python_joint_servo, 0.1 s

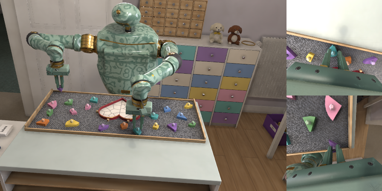R joints 136 85 -115 135 137 -116 82, 356 -351 70, 0 0 -100, 11 -99 0, 13. L joints 112 7 -107 46 141 -103 69, 654 99 58, 0 0 -100, 0 -100 0, 21. Torso joints 236. Base. Camera 1533 108 734, -86 1 -51, -3 100 6
right.servo_j([2.377, 1.488, -2.004, 2.355, 2.390, -2.023, 1.430])
right.gripper.move(0.013)
left.servo_j([1.962, 0.116, -1.870, 0.799, 2.456, -1.806, 1.209])
left.gripper.move(0.021)
torso.move(0.236)
base.move(0.000, 0.000, 0.000)

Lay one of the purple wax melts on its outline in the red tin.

right.servo_j([2.350, 1.330, -1.968, 2.388, 2.392, -1.930, 1.184])
right.gripper.move(0.009)
left.servo_j([1.964, 0.120, -1.870, 0.803, 2.458, -1.807, 1.210])
